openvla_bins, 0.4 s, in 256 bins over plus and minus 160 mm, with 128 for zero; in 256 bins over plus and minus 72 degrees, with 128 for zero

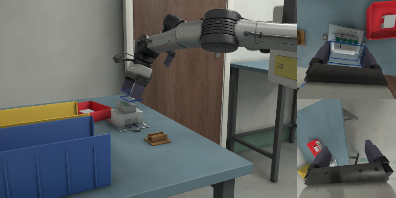R 41 -173 1416, -39 85 35, 84 18 51, 94. L -63 -22 1116, -36 93 4, -44 -21 87, 80. Base. Camera 360, -1 -97 -24

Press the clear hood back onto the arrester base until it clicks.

128 128 128 128 128 128 254 117 130 123 128 128 128 191 128 128 128
